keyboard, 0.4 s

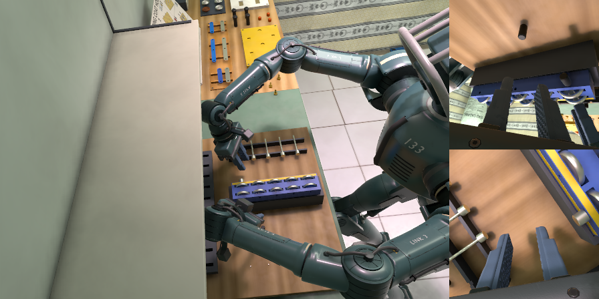R -40 876 669, 33 94 -11, -32 0 -95, 28. L -16 841 468, 38 77 51, -79 -1 61, 26. Base. Camera 969, -8 77 63, 99 11 0

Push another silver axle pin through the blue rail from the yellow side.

R> d7 f7 w9 q41 L> d14 r2 w4 k13 e33 j22
